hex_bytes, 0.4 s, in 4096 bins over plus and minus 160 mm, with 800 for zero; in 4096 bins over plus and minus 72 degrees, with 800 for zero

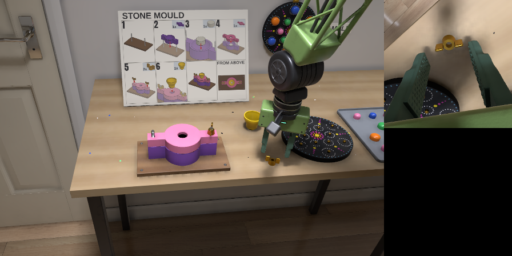R 233 566 648, 0 100 0, -96 0 28, 50. Base. Camera 605, 2 60 80, 100 -3 0

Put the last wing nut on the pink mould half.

80280C91F7FF7FF83185A800800800
